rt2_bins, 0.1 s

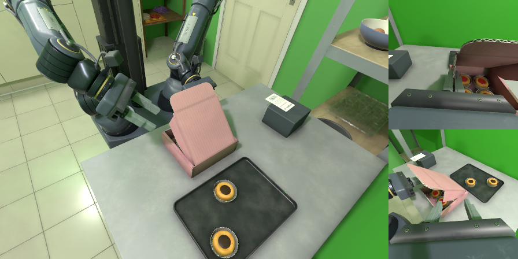R 402 -151 165, 53 60 -60, 76 -64 3, 54. L 422 58 100, 96 -3 -27, -3 -100 -1, 2. Base. Camera 750 -317 524, -51 46 -72, 61 79 7

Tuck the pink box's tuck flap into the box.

0 132 132 135 122 138 153 130 128 128 128 128 128 128 254 128 128 128
